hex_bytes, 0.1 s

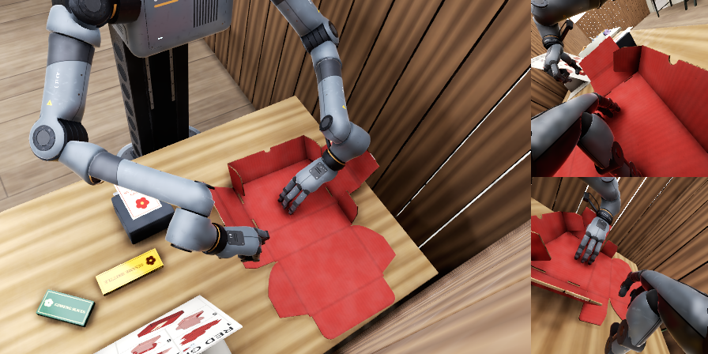R 87 961 387, 14 99 0, 97 -14 19, 29, tips 17 15 108, 27 78 109, 6 44 75, -13 40 67. L 250 1039 603, -2 100 -3, 80 4 60, 96, tips 17 13 121, 29 -106 123, 6 -107 125, -18 -107 121. Base. Camera 1055, 12 84 52, 99 -14 0

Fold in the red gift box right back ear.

82382B9177E580C826B22800800800800800800800800800800800800800800800800800800160800800800800800800800800800800800800800800800
